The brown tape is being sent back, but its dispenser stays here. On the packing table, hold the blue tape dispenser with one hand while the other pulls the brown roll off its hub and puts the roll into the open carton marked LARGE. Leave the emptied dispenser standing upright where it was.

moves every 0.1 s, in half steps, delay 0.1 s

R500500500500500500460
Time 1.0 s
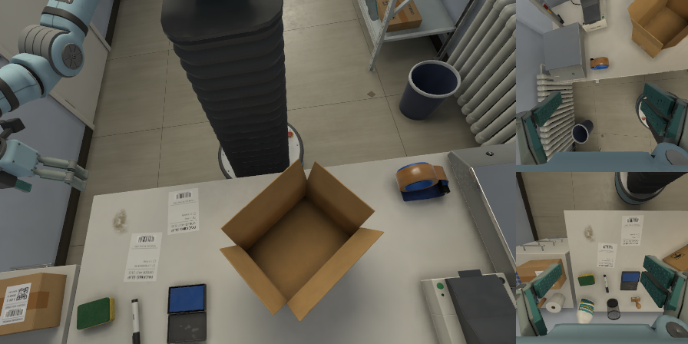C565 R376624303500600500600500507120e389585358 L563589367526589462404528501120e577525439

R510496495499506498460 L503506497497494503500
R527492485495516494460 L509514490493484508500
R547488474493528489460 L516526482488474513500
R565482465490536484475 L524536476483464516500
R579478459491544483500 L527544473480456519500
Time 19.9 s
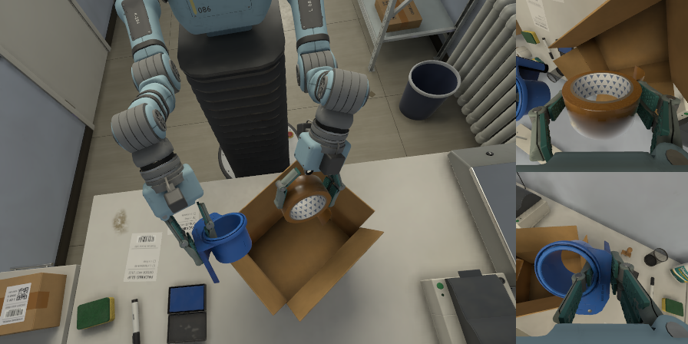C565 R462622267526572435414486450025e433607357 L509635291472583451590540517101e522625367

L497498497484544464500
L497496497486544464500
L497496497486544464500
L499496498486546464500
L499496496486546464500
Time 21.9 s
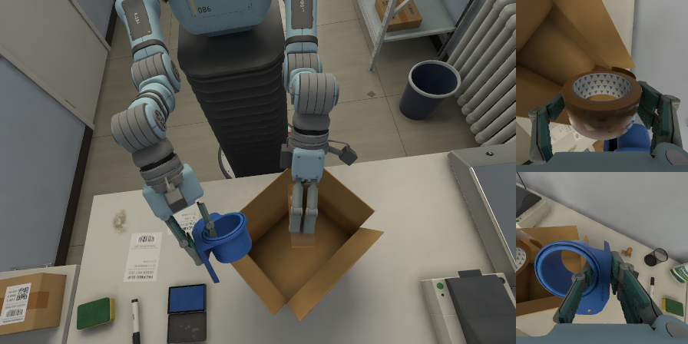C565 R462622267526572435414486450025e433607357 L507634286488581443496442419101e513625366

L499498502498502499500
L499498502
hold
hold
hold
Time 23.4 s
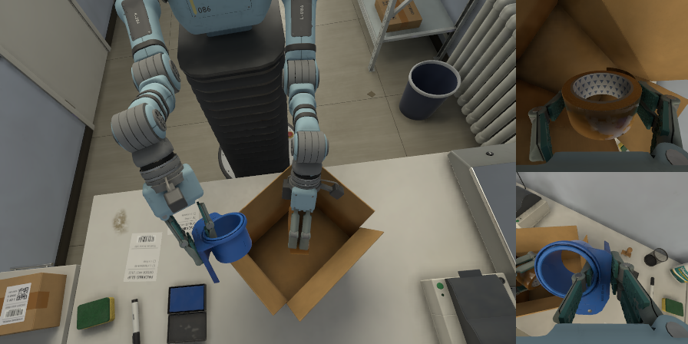C565 R462622267526572435414486450025e433607357 L507673285489586451490450414101e513635372

L500594492500500500500
L500578494
L499552496
L501534498
L501518498500500500500
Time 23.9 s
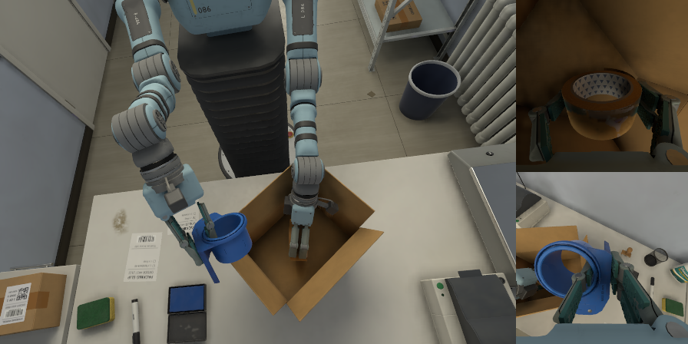C565 R462622267526572435414486450025e433607357 L506693283488587451490450414101e514633371

L501510498
hold
hold
hold
L501502502502500499514
hold
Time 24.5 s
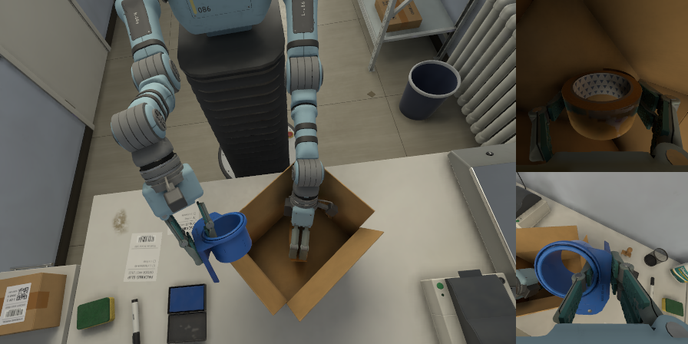C565 R462622268526572435414486450025e433607357 L506695282488586451490450414101e515630369

hold
hold
hold
hold
hold
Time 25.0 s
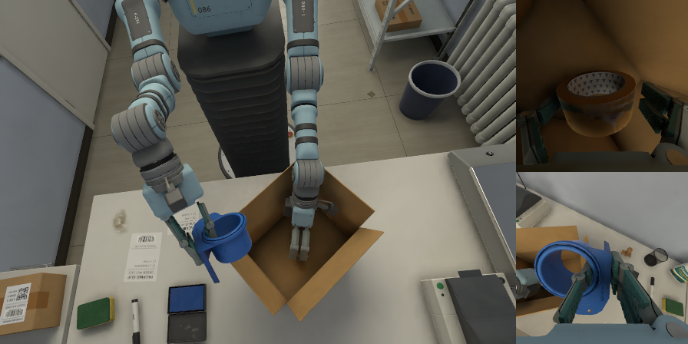C565 R462622267526572435414486450025e433607357 L507695283488587452490451414116e515629369

hold
L500496500
L499488502
L499472504
L500454506
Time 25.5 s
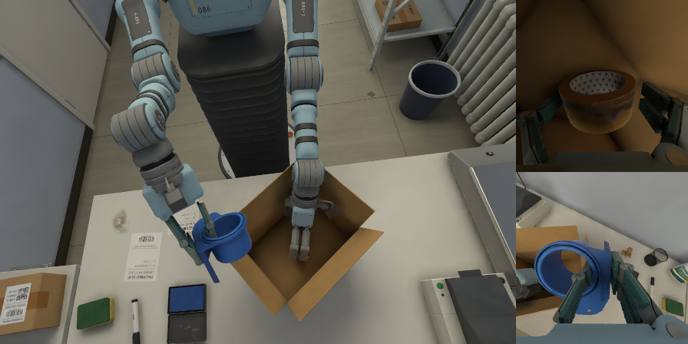C565 R462622267526572435414486450025e433607357 L507695283489587452490451414116e514630369

L500434508498500501500
L501416511
L501404511
L501394511498500499500
L501392511
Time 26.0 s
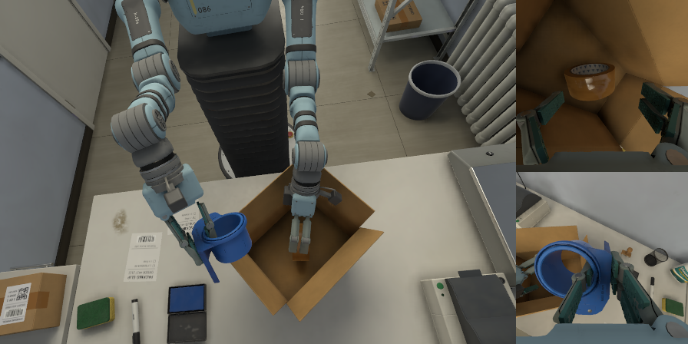C565 R462622267526572435414486450025e433607357 L507676285488586450490449414116e513636373

L501392511498500499500
L499396510498500501500
L499402510498500501500
L499410510498502501500
L500426508
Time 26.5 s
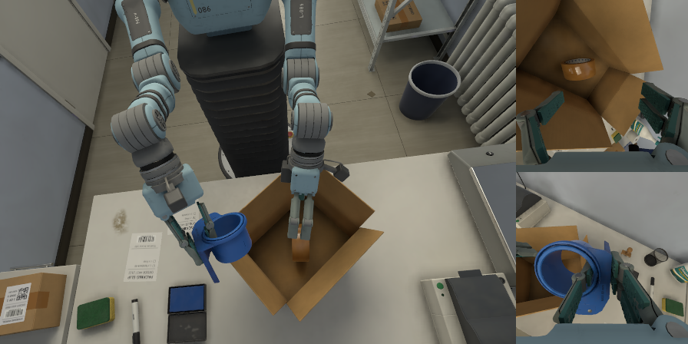C565 R462622267526572435414486450025e433607357 L507652287488584448491447416116e513632370

L501450504500500500500
L501478502
L500492500
hold
hold
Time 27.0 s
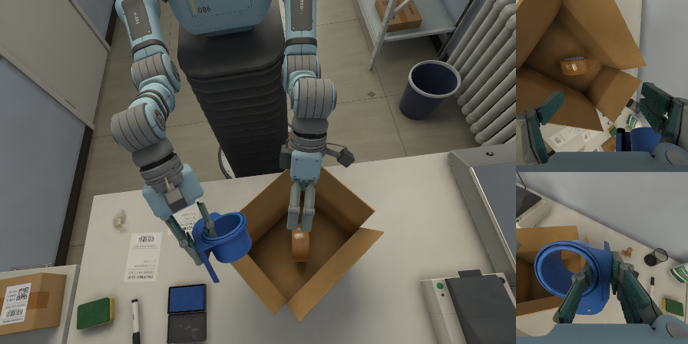C565 R462622267526572435414486450025e433607357 L507639289488584447491446416115e513627367

L496496501502490507460
L491490502504480516460
L485486500506468523460
L482482499508460529460
L480480498509454532460
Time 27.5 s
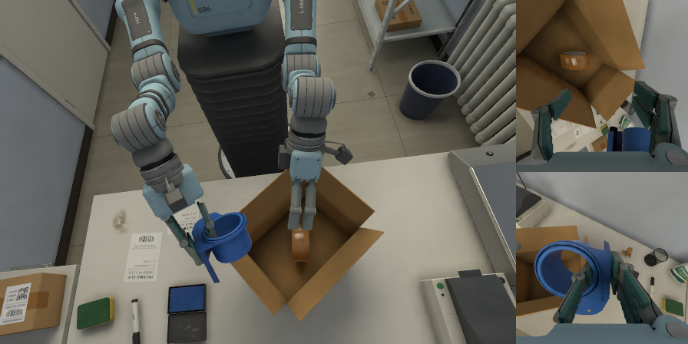C565 R462622267526572435414486450025e433607357 L505637289487584447506448415089e512626367

L479478500511452534470
L479478500511452534500
L479478500510452536500
L479480500510452536500
L479478500510452536500
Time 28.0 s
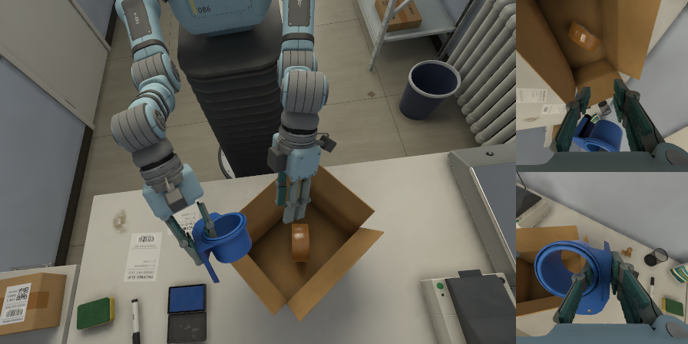C565 R462622267526572435414486450025e433607357 L500632288484584448555464424038e510621365

L481478501512454535500
L481478501512454537500
L481478501512454537500
L482478503514454538500
L482478503516454538500
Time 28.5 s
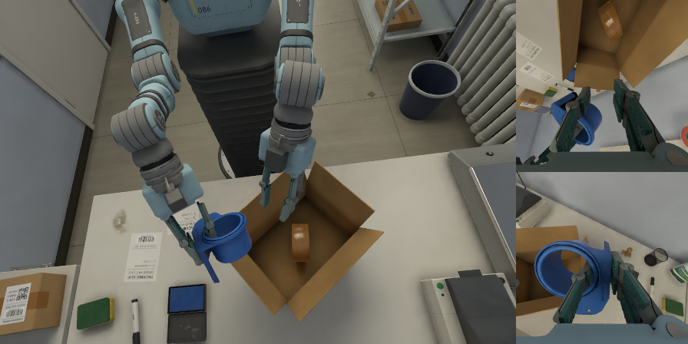C565 R462622267526572435414486450025e433607357 L495627288478583449588494453038e509618364

L482478503514454536500
L484480504514456536500
L484480504516456538500
L484480504518456539500
L484482504518456537500
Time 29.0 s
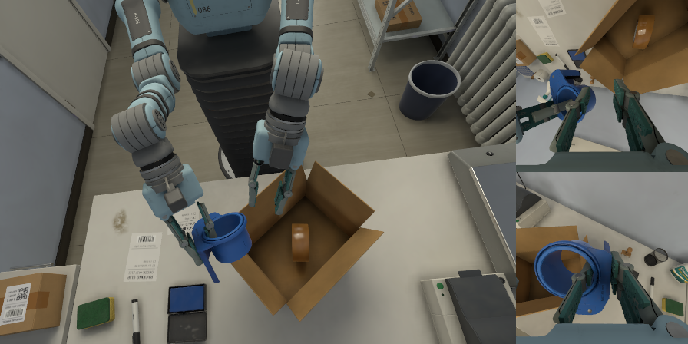C565 R462622267526572435414486450025e433607357 L491622289472581449595529494038e509615363

L484484504518456537500
L484484504520456537500
L484484504520456537500
L486484504523456536500
L484484506523458536500
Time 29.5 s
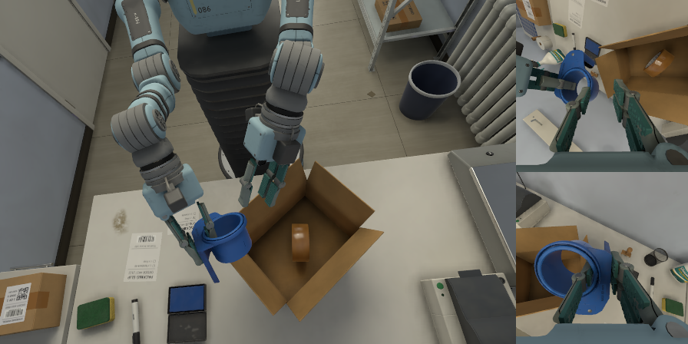C565 R462622267526572435414486450025e433607357 L487618289466580450578554532038e509612362

L484486506523458536500
L483486507523460536500
L485486508521462534500
L488490507517470526500
L490492505511478518500
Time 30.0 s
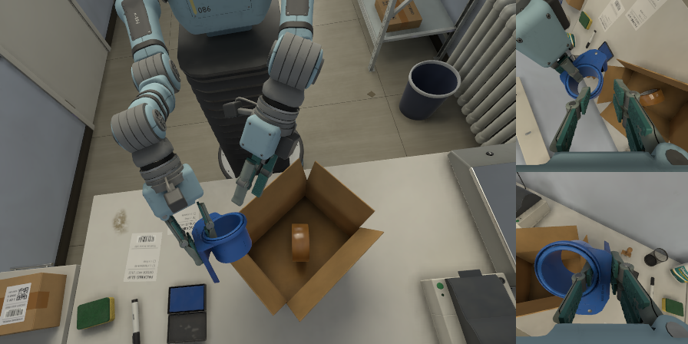C565 R462622267526572435414486450025e433607357 L482614291458577452536563569038e508611362

L495496503507488511500
L498498501505494506500
hold
L499498502
hold
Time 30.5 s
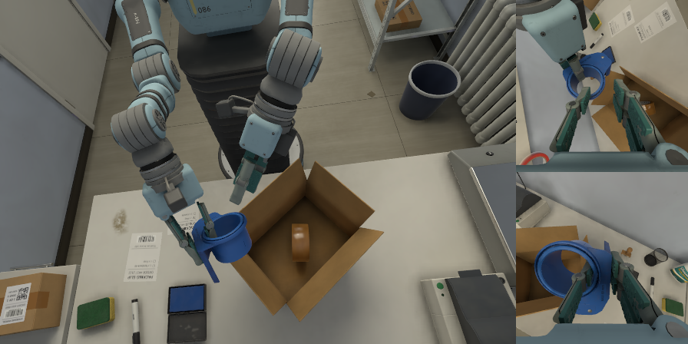C565 R462622267526572435414486450025e433607357 L481613291457576452522561576038e508611362

hold
L492516491499502502500
L483532480499502504500
L476544474499502504500
L475544474
L476540476
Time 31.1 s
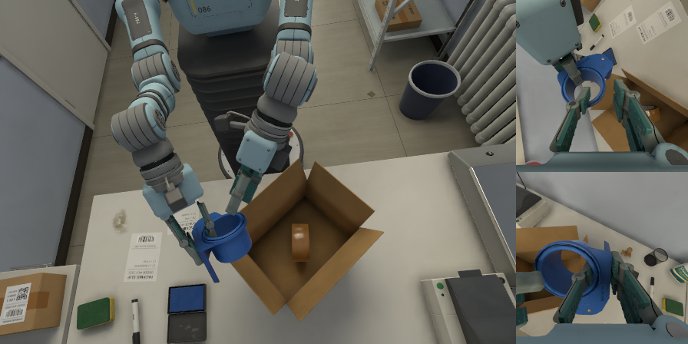C565 R462622267526572435414486450025e433607357 L477619287454575452521561576038e507612362

L480530482
L486524485
L487520488
L492512493
hold
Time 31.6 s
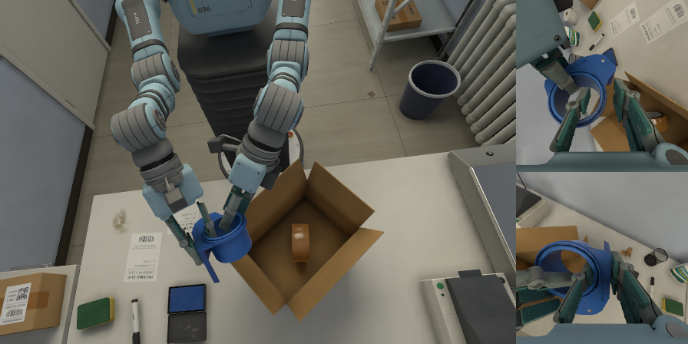C565 R462622267526572435414486450025e433607357 L473627283454575452521561576038e505612363

L500500500
hold
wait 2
L500498500500500500462
hold
hold
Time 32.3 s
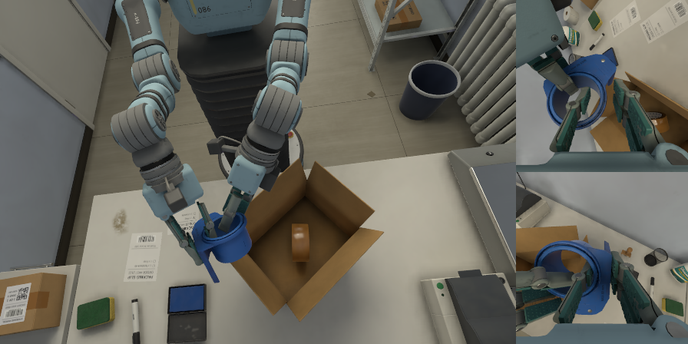C565 R462622267526572435414486450025e433607357 L473627282454575452521562576034e505612363

hold
hold
hold
hold
hold
R499498502501500498529
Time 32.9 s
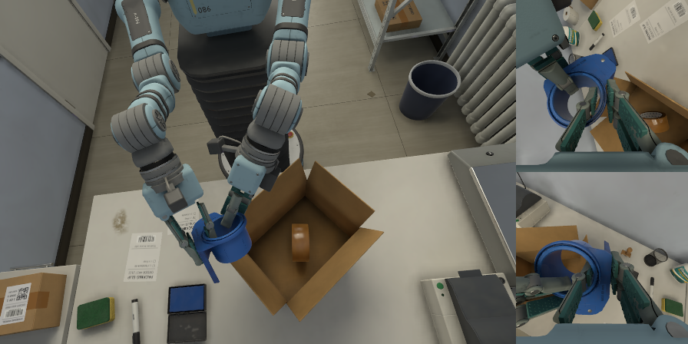C565 R462622267526572435414486450025e433607357 L473627282454575452522562576015e505612363

hold
hold
R500500500
hold
hold
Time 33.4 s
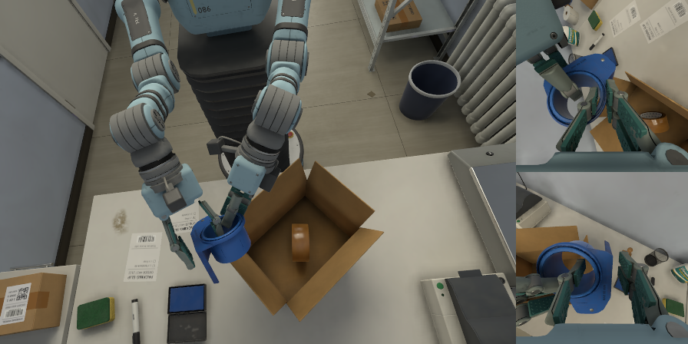C565 R462622267527572436414487450054e433607357 L473627282455575452521561576013e505612363

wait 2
R498492508
R494480519
R488464534
R481448549
R480444553
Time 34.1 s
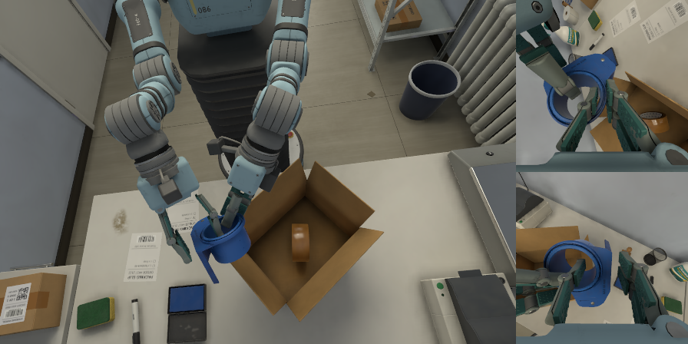C565 R461618271527571435414487450054e433610357 L473627282454575452521561576013e505612363

R482450547
R488464534
hold
hold
hold
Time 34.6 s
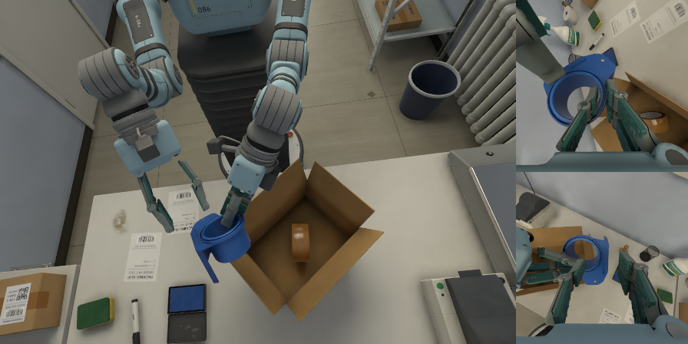C565 R457607280527571435414487450054e433611357 L473627282455575452521562576013e505612363

hold
R499498502 L524498503498500493500
L551496503494500484500
L581492501491500474500
L602490501489502467500
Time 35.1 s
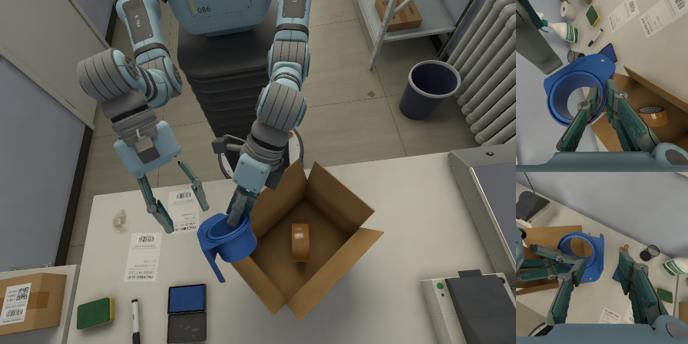C565 R457608280527572436414487450054e433611357 L478627283458576451525562575013e506613363

L618488502488502465500
L620488503488502465500
L624486504485502466500
L624488506483502466500
L623494508483504466500
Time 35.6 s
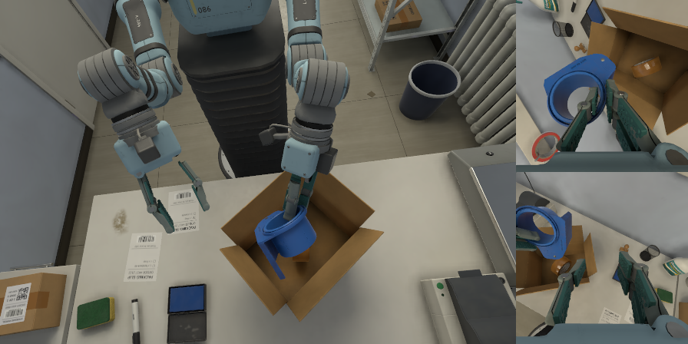C565 R457608280527572436414487450054e433611357 L506624283480579442544560567013e517616363

L623496508486506464500
L624504512486508464500
L623510514484508462500
L620520517485506458500
L616528522488508455500
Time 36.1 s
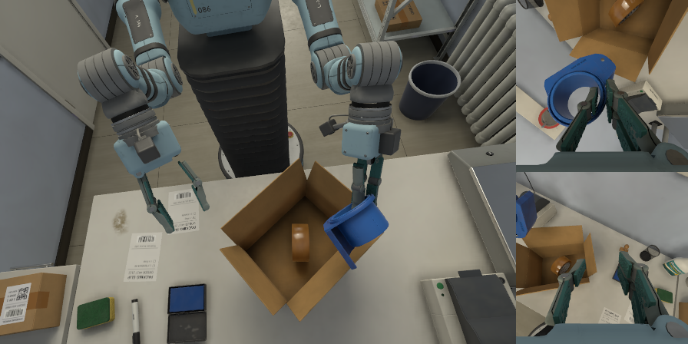C565 R457608280527572436414487450054e433611357 L534623286497574433563553557013e532624368

L613540528493508454500
L607548532495510453500
L601556539498510451500
L594564543500512450500
L585570551504514451500
